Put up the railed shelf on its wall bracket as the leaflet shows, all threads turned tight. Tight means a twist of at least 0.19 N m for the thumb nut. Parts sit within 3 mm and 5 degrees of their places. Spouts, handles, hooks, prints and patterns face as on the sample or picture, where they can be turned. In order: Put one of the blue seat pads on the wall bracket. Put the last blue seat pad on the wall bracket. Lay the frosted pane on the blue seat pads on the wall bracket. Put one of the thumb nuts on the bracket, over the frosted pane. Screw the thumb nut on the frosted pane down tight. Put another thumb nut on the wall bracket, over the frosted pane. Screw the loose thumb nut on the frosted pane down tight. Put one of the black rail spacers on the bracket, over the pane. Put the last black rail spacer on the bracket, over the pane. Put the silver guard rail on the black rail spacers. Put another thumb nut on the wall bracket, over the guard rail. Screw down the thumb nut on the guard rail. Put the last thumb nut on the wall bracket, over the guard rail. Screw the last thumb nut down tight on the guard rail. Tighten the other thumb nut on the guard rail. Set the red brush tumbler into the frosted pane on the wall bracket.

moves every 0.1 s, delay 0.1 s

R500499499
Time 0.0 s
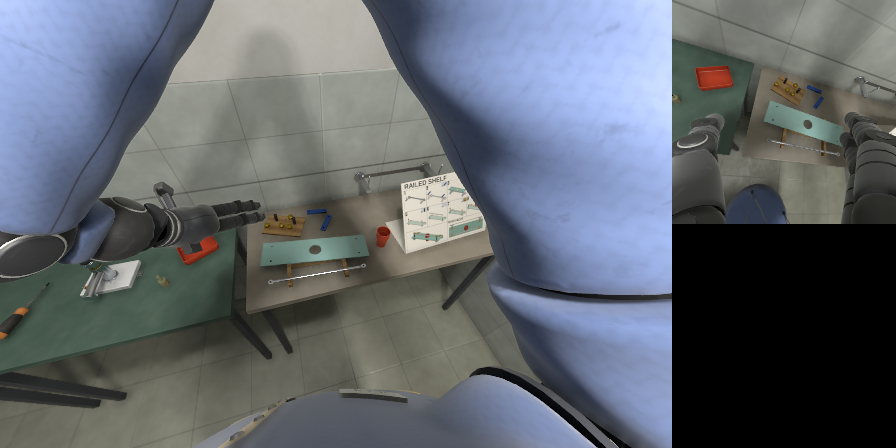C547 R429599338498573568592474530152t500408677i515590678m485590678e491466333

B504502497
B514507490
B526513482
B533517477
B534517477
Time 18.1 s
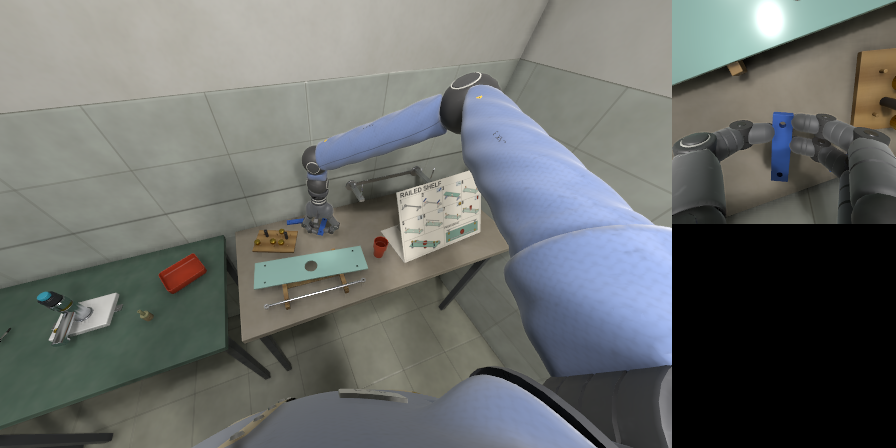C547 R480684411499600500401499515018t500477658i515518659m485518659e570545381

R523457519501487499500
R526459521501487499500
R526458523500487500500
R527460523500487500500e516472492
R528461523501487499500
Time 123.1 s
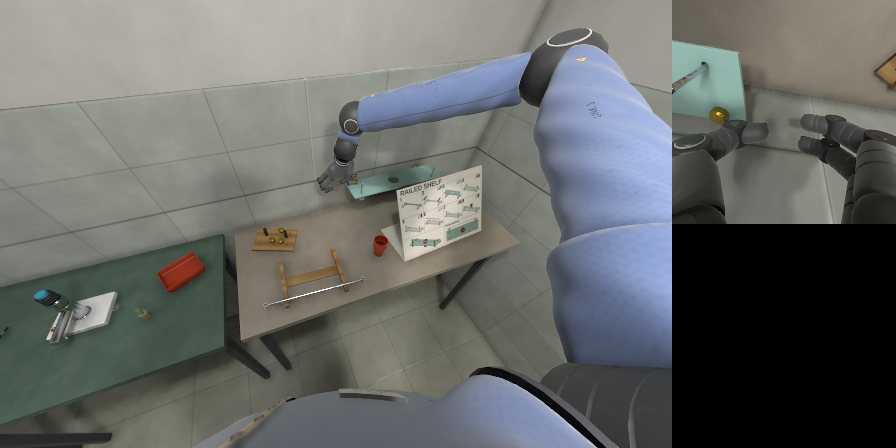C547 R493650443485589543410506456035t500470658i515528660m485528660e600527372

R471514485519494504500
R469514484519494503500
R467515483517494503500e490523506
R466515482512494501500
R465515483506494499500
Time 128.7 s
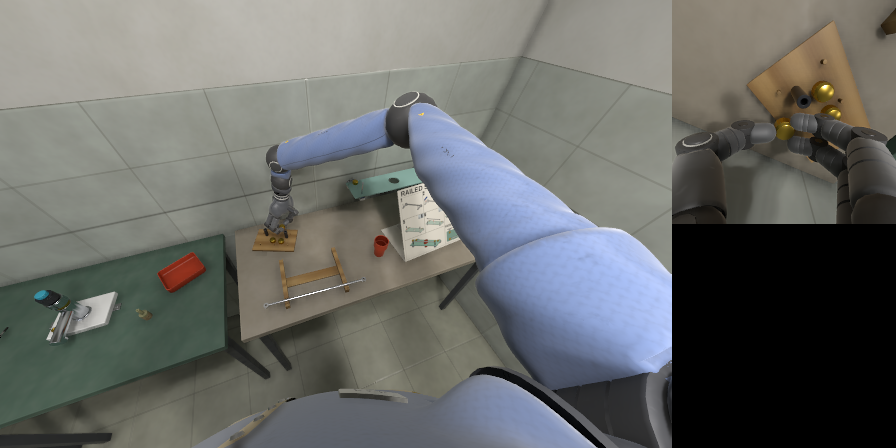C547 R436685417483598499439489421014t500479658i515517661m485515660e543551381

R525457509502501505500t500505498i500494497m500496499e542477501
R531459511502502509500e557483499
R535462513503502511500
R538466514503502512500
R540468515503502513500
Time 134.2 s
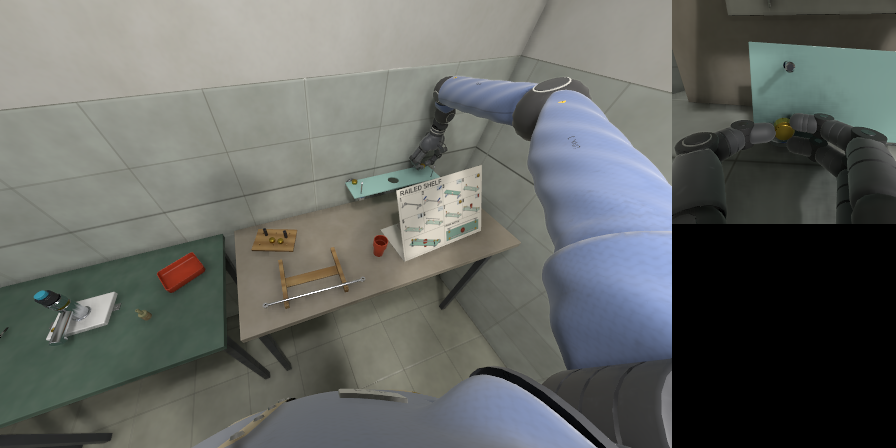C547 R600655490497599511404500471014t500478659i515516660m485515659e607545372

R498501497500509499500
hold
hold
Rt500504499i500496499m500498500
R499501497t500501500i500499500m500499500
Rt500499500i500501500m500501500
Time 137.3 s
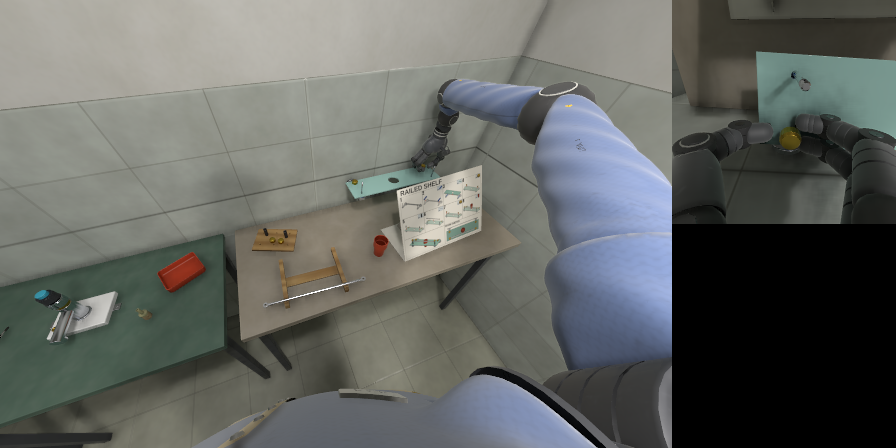C547 R603657490496599511406500466027t500476659i515522659m485528661e608547371

R489500509i500501502m500494498e468510513
R484500502m500499499e482504506
R481500494m500501500e500502501
R488500488i500500502
R497500485
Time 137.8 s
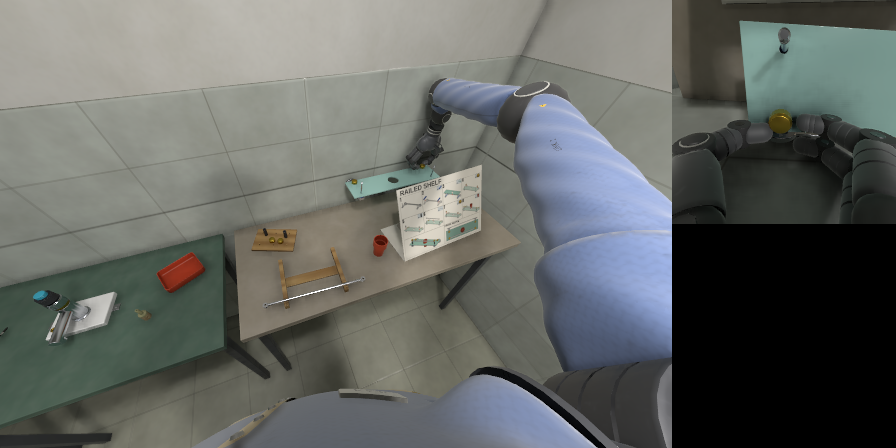C547 R597657492497599511406501466028t500472659i515522659m485523660e603547373

R499500482t500505499i500502502
R498500480t500507499
R498501481t500510498i500502502
R500501484t500512497
R510501493t500511497i500502502
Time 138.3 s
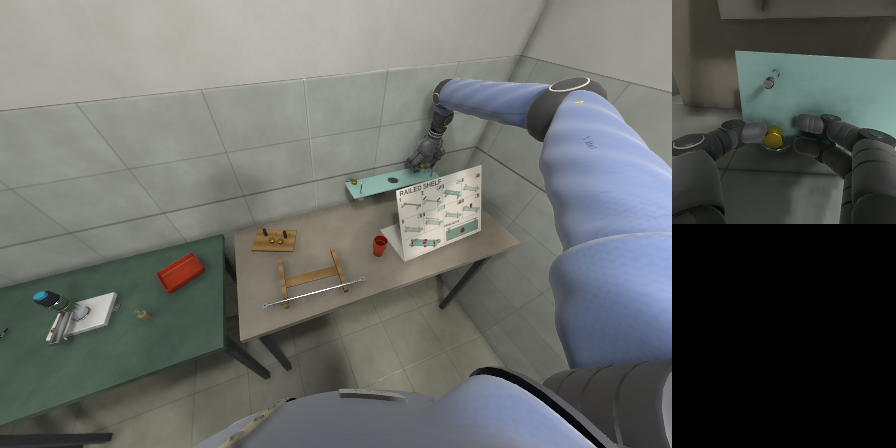C547 R598657486497599511406501466031t500469660i515523660m485523660e613544369

R520501503t500508497
R515501509t500502499
R505501511t500497501
R499501512t500495501
R496501513t500496501i500502501m500494499
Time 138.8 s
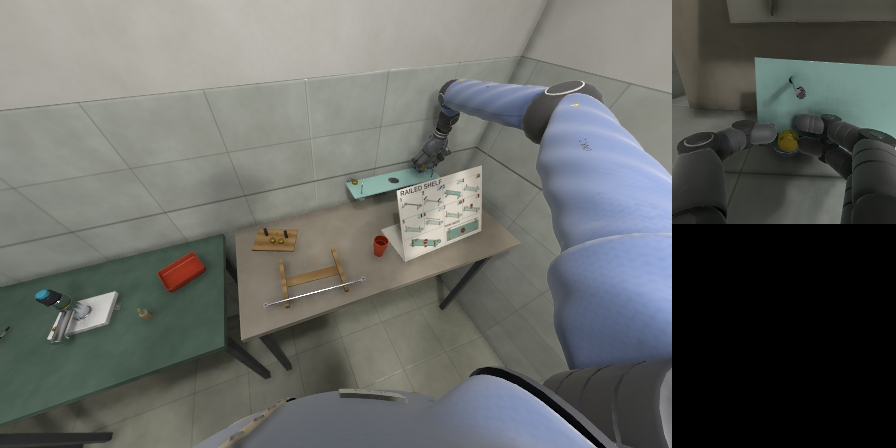C547 R604657488496599511406500466024t500479658i515523660m485528661e611546370

R493501512m500493499
R489501509m500494499
R484501502m500498500
R481501494i500499502m500501500
R487500488
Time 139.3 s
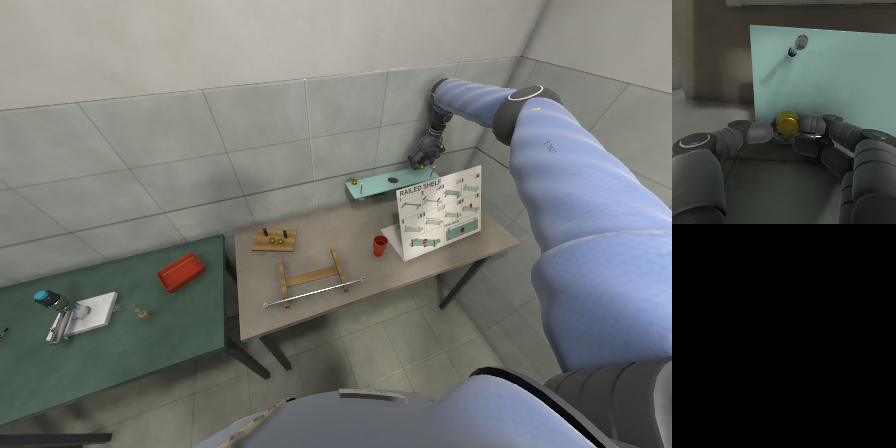C547 R599657493496599511406500466025t500475658i515524659m485522660e599549375

R496499485
R499501482
R499501479t500507498
R498501480t500510497i500503502
R500501484t500512497
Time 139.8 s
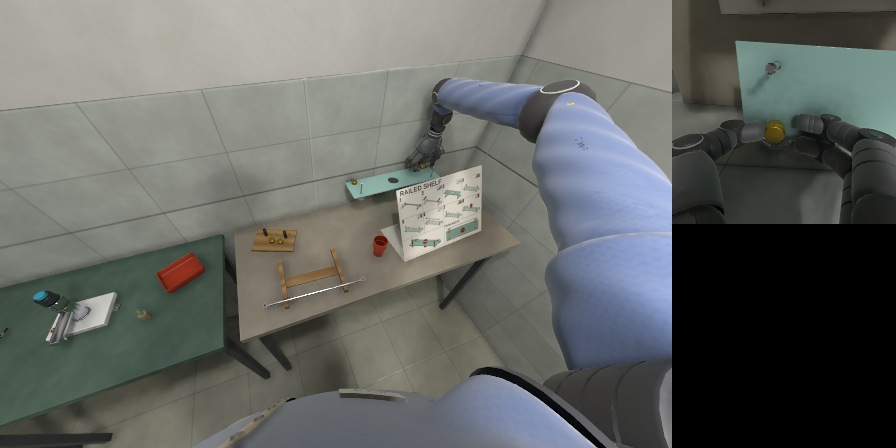C547 R597657487497599511406501466033t500467660i515523660m485523660e611545369

R510501494t500512497
R520500503t500509497
R516501509t500502499
R505501512t500496501
R498501513
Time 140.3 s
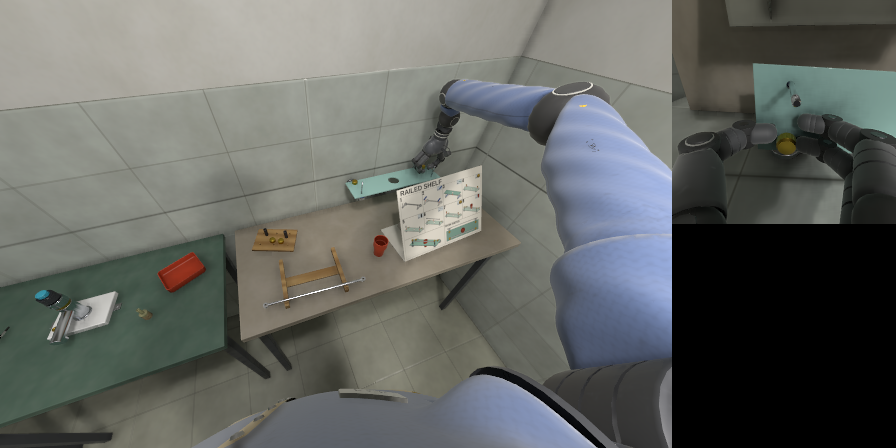C547 R604657488496599511406500466023t500480657i515524660m485528661e610547370

R495501512t500496501i500501502m500494498
R493501511m500493498
R492501508
R492501498m500498499
R494501488m500501500
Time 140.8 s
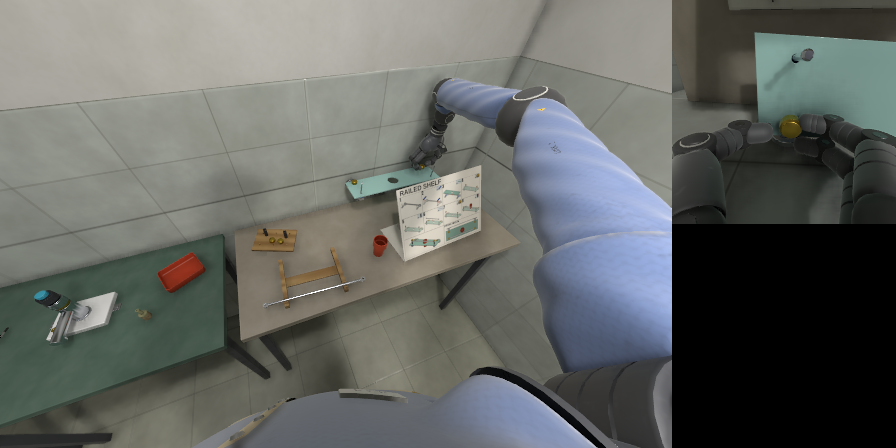C547 R601657493496599511406500466026t500476658i515526660m485522660e600550375

R498501487i500500502
R498500492
Ri500503503
hold
R497500497i500504503
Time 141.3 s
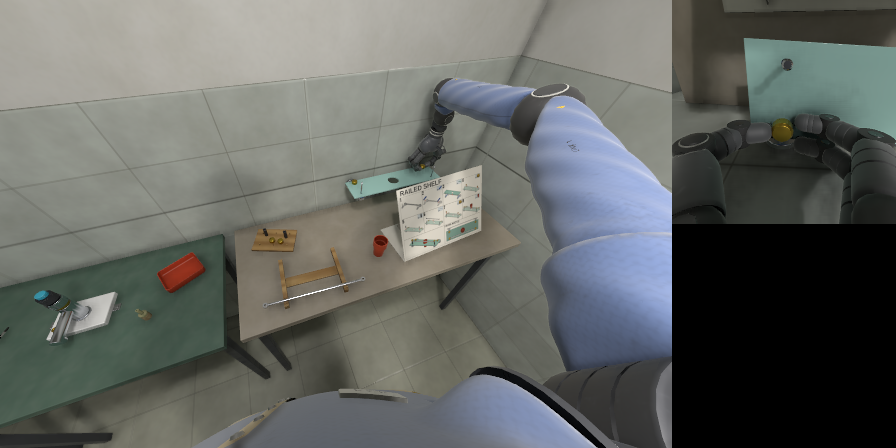C547 R599657490496599511406500466025t500474659i515521660m485523660e607548372

R491499500501500500500
R485499502i500505503
R488499497501499500500t500503499
R494499490i500505502e507499497
R498500484t500508498
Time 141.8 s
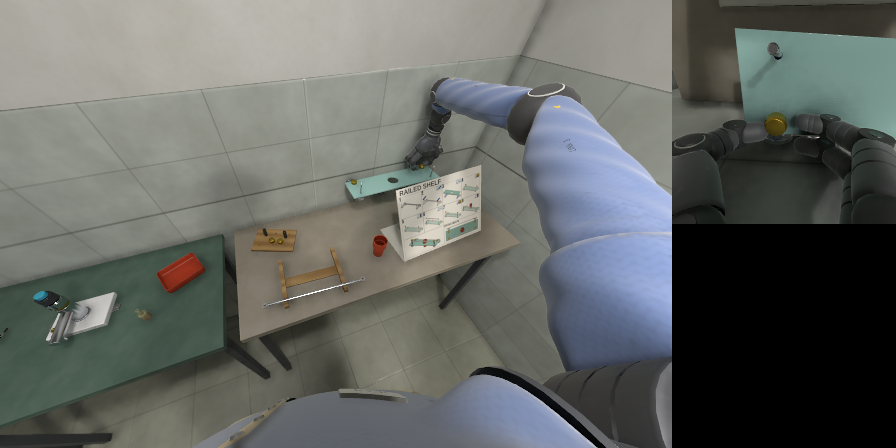C547 R596657491496599512406500465031t500469660i515523661m485523660e606547372

R498500481t500510497
R498500482t500513496
R499500485t500513495i500502501
R509500494t500513495
R520499503t500509495
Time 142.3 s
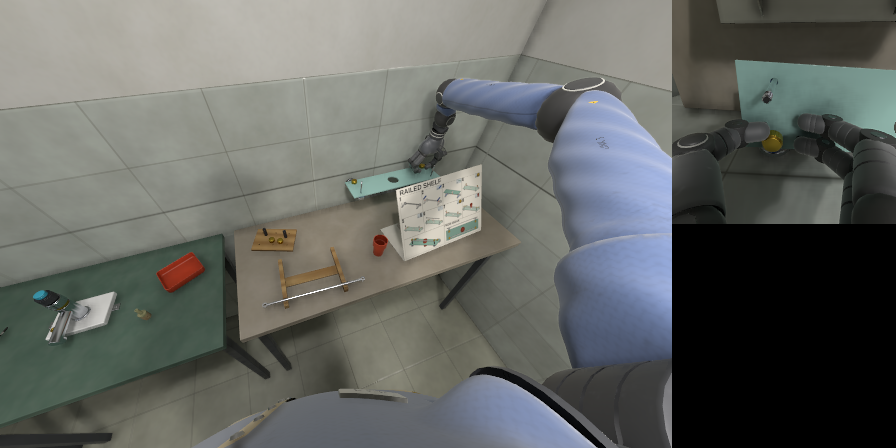C547 R598656484496599512406500465028t500474660i515525661m485523660e617544367

R516500509t500502499i500500501
R505500511t500495501i500499500
R498500513t500493503m500497500
R495500513i500499500m500495500
R493500511m500493499
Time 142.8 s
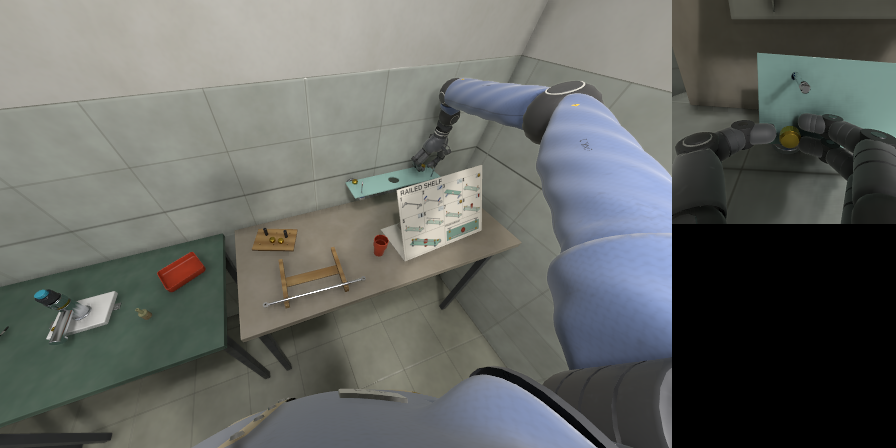C547 R603656490495599512406500465026t500478657i515525661m485528661e610546371

R490500508i500499500
R484499502m500498499
R479499495i500497500m500501500
R487499489
R496499485i500500501
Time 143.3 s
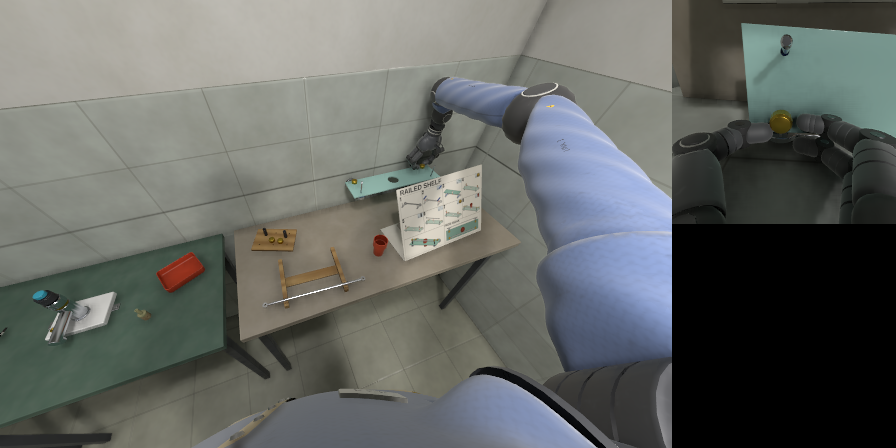C547 R597656492496599512406501465027t500473659i515523660m485522660e604547373

R499499482t500505498
R498499481t500508498
R497499482t500510497
R499499486t500511497
R510499495t500511496
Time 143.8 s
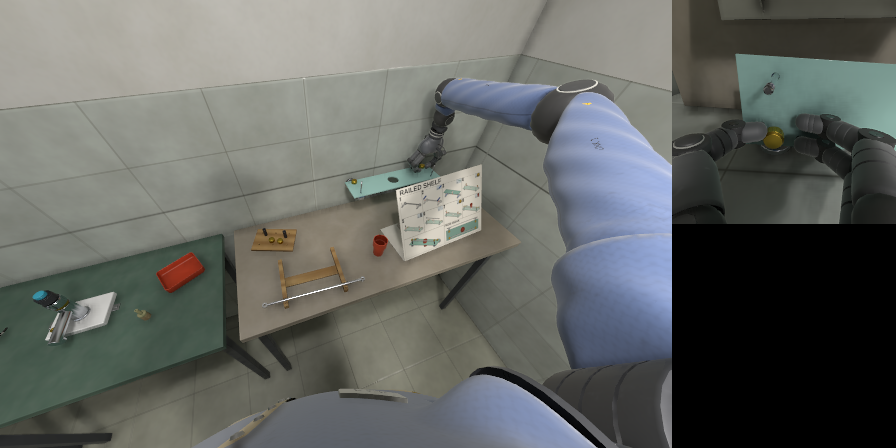C547 R598656485497599512406501465031t500470660i515523660m485523660e615545367

R520499503t500508497i500502501
R516499509t500501499
R504499511t500496501
R497499513t500495502
R496499513m500494499
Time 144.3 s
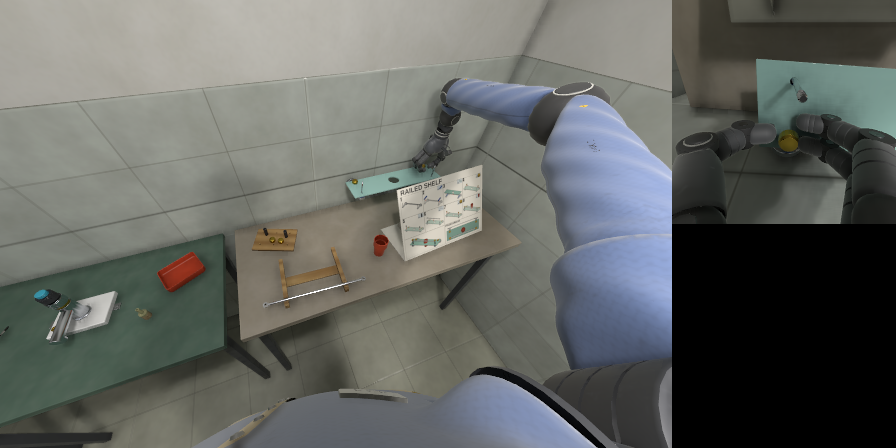C547 R603656489496599512406500465026t500478657i515523660m485528661e610547370

R493499511i500501500m500493498
R490499509m500494498
R484500502m500498499
R480500494i500497500m500501500
R487499487i500498501
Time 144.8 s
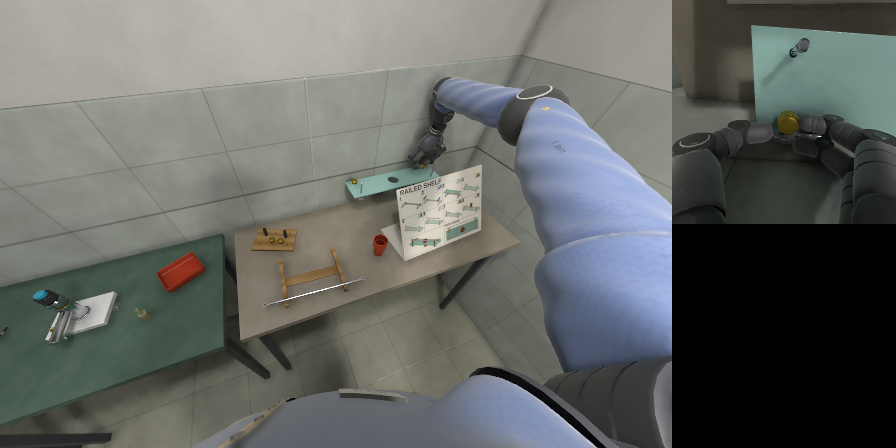C547 R598656493496599512406500465025t500475659i515524659m485522659e604548373

R496498484e514498494
R499499482t500505498i500500501e515498494
R497499481t500508498
R497499482t500511497
R500499486t500512497
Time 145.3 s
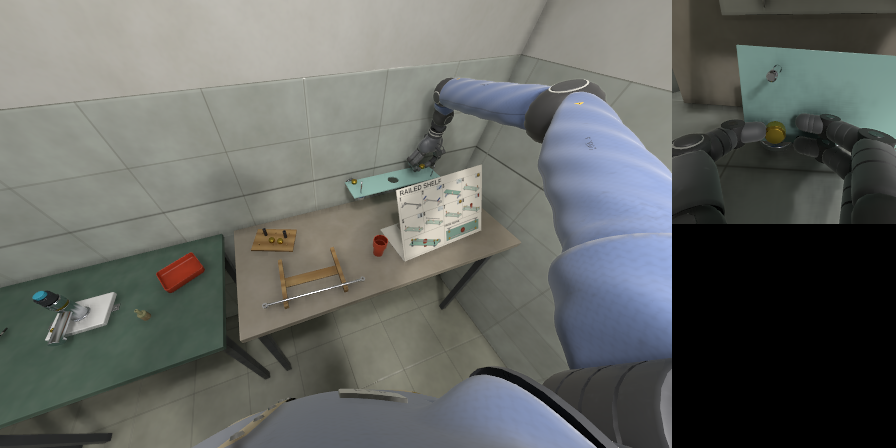C547 R598656486497599512406501465032t500468661i515523660m485523660e615545367

R510499495t500511496i500501501
R520499503t500508496
R515499508t500501499i500502500
R504499511t500496501
R497499513t500495502m500497500
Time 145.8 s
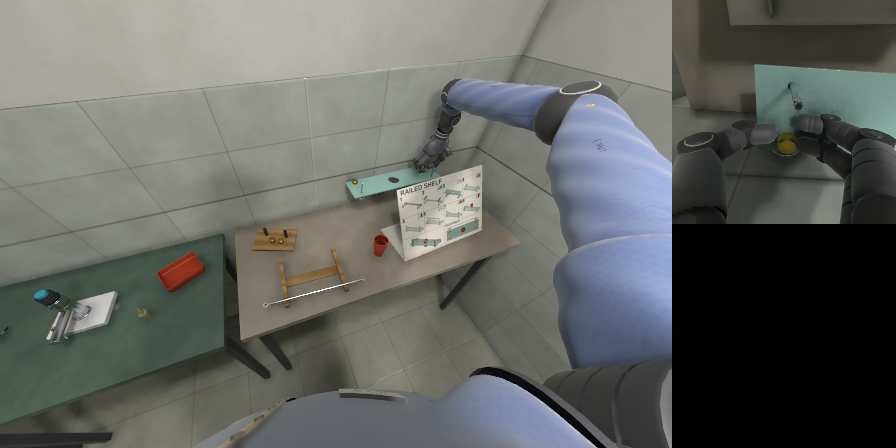C547 R604656486496599512406500465022t500480657i515523660m485526660e615546368

R495499513m500495500
R493500511i500499500m500494500
R491499508m500494499
R492500497m500498499
R494499487i500495500m500501500
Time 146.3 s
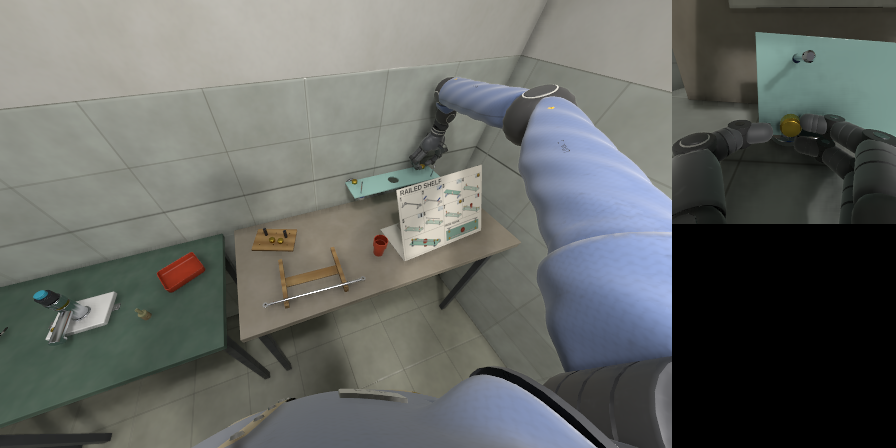C547 R600656493496599512406500465026t500475658i515526660m485522660e604548373

R498499487
R498498492
hold
Ri500501501
R497498498i500502501
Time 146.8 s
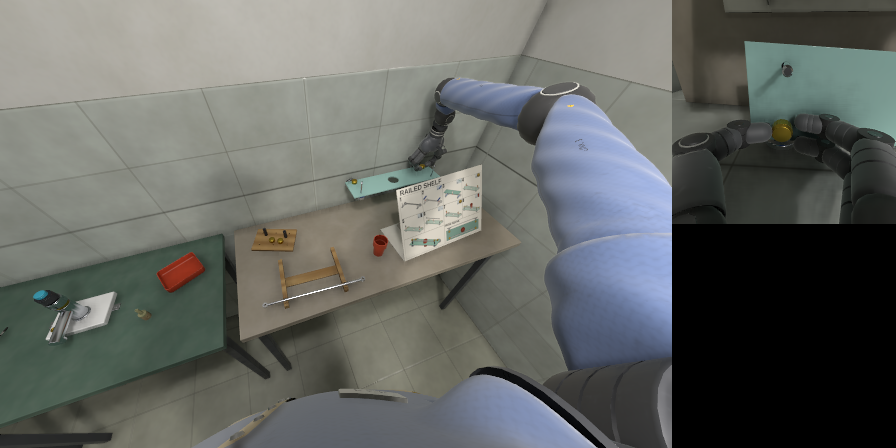C547 R599656489496599512406501465026t500474659i515521660m485523660e609547370

R492498500
R488498501501501501500i500503501
R490498496t500503499
R496498489500500500500i500501500
R498498483t500508498
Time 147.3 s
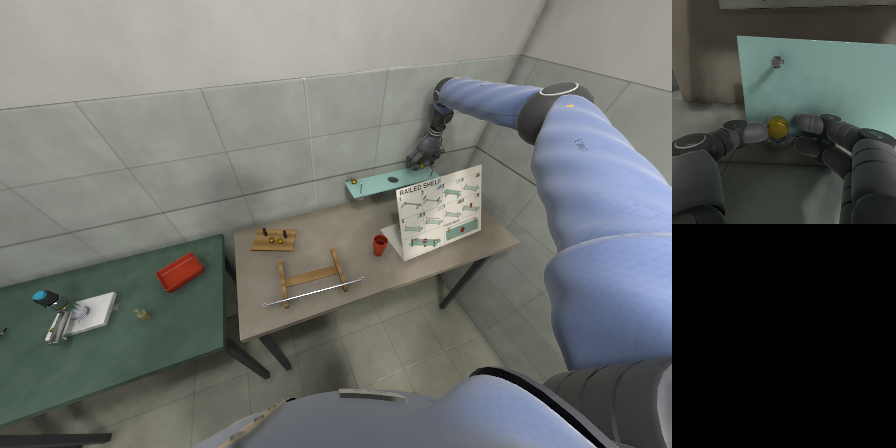C547 R597656490496599513406500466031t500470660i515524661m485523660e610547370

R497498482t500509497
R503498486t500510497
R509498493t500509497
R514498501
R513499507t500498501
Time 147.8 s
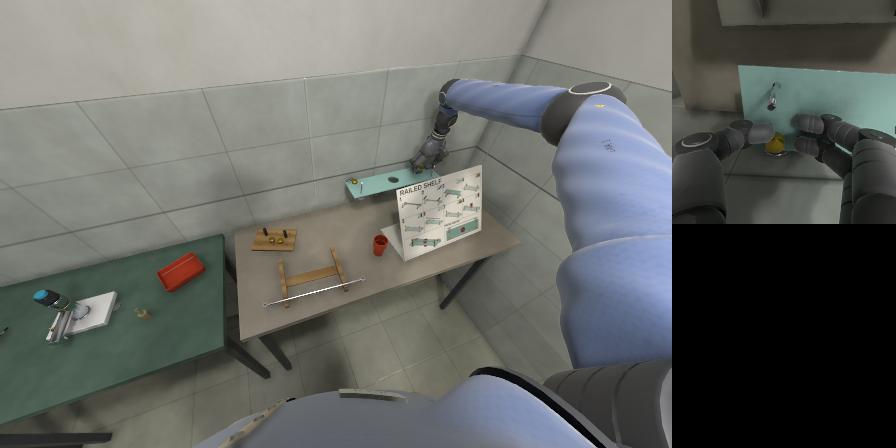C547 R601656484496599513406500466022t500479657i515524660m485523660e618546366

R505498509t500496501
R499498509
R497499510m500496499
R497500510m500495499
R492500506t500499500m500494498
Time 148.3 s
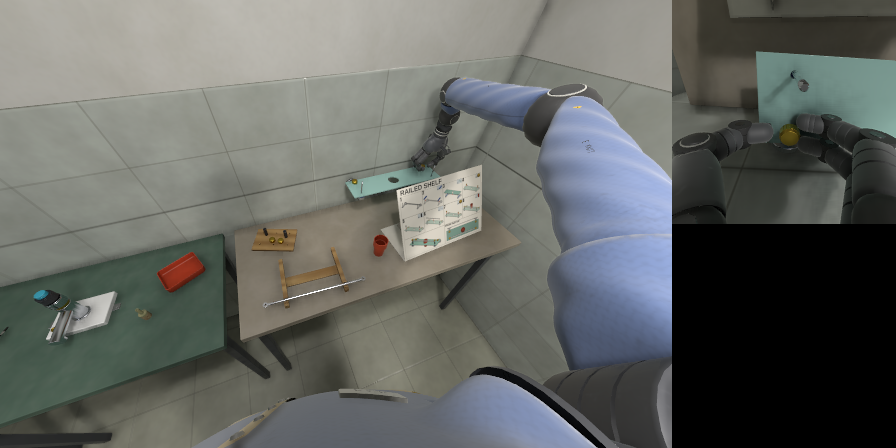C547 R603656490495599512406500466027t500476658i515524660m485527661e609548371

R487499501
R484498498m500498499
R484498494i500499500m500501501
R492498490
R498498486
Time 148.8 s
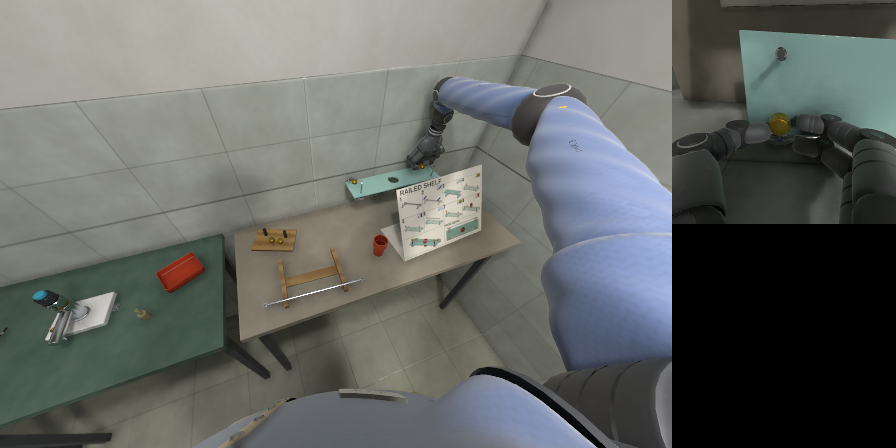C547 R597656491496599513406500466029t500471659i515524660m485522659e608548371

R499499482t500507499m500501500e514499494
R498499481t500508498
R503499485t500509498
R509499492t500510497
R515498501t500506498
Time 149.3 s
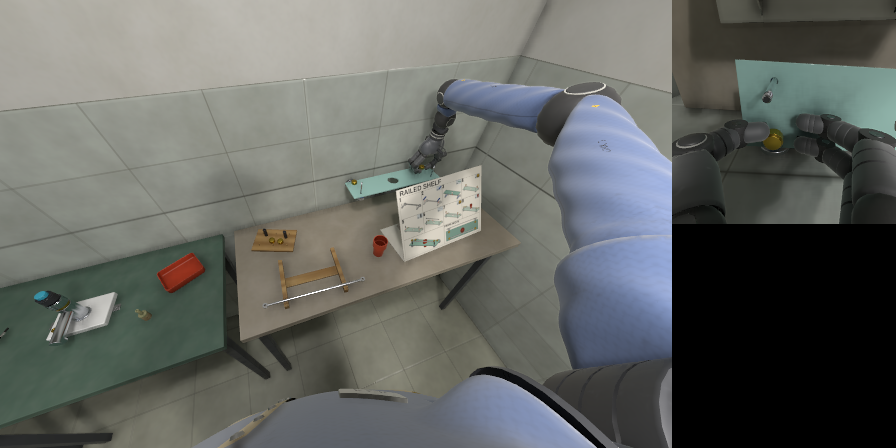C547 R599657484496599513406500466025t500476659i515523660m485524660e619546366

R514499506t500499500
R506499509t500497501
R499498510t500496501
R497499511m500496499
R497501510m500495499
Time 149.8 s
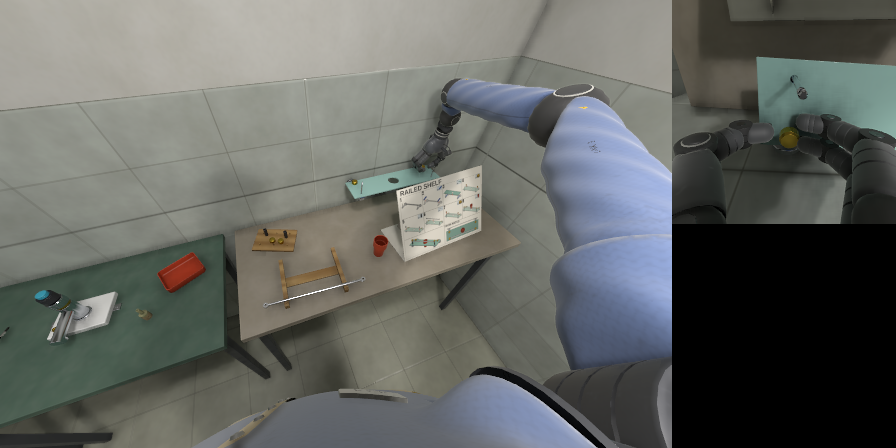C547 R603656489495599512406500466027t500476659i515523660m485527661e611548370

R492500505m500495499
R486499502m500495499
R483499500i500500501
R482498497i500502501m500499500
R491498491i500501500m500501500
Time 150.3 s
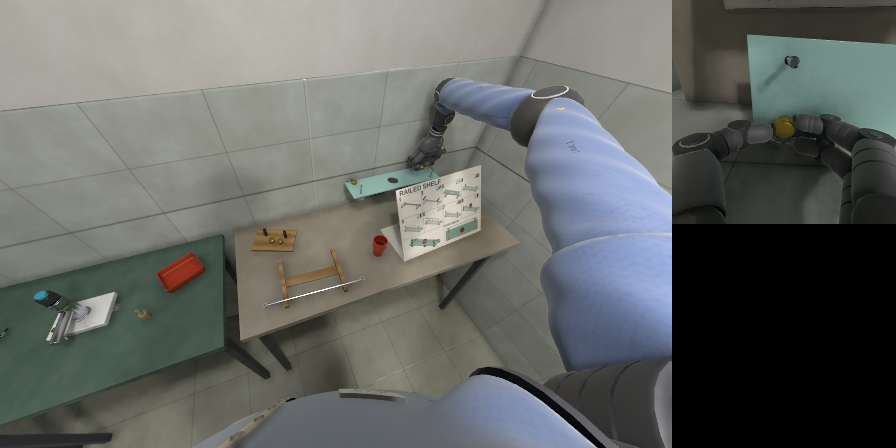C547 R598657491496599512406500466026t500473659i515523660m485522659e607548371

R497498486m500502501
R498499481t500506499
R498499479t500509497
R503499484t500510497
R510499492t500511496
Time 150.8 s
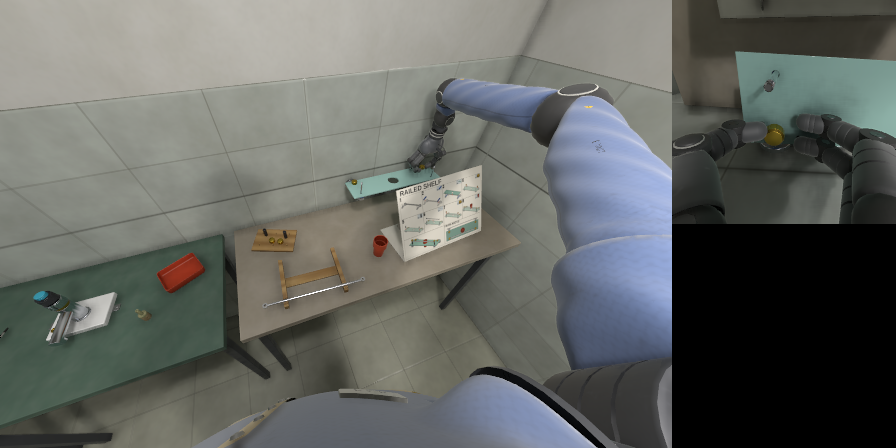C547 R598656485496599513406501466032t500469661i515523660m485523660e616546367

R514499500t500505498
R514499506t500499500
R506499509t500497501
R499498509t500497501
R497499510m500496499
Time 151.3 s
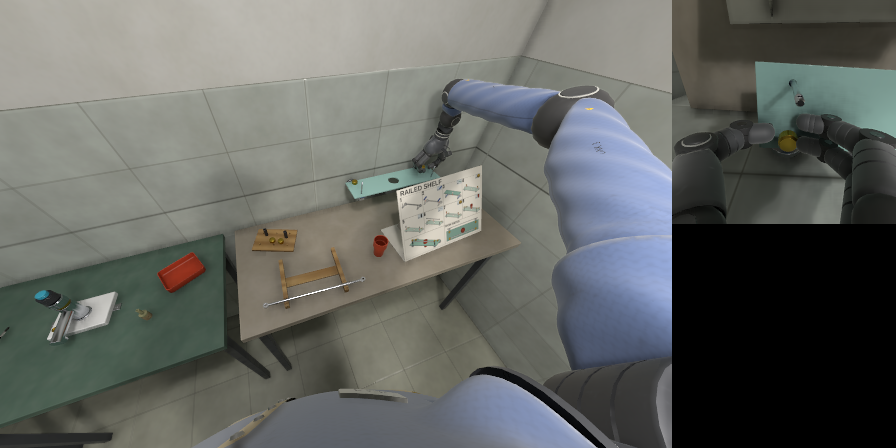C547 R604656487495599512406500466026t500477658i515523660m485527661e615547368

R497500511m500495498
R492500506m500494498
R488498501
R490498497
R494498493m500500501
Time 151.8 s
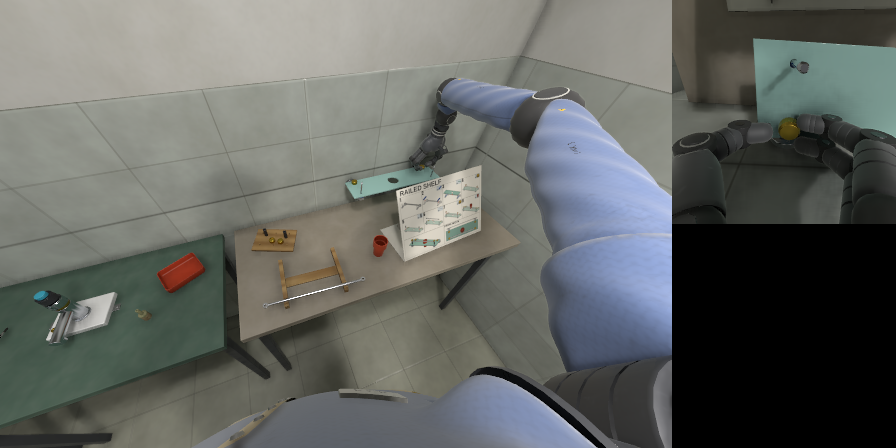C547 R601657491495599512406500466025t500475658i515524660m485523659e607549372

Rm500502501
R499497495
hold
hold
R501499498499500499500t500498499i500502500m500503500
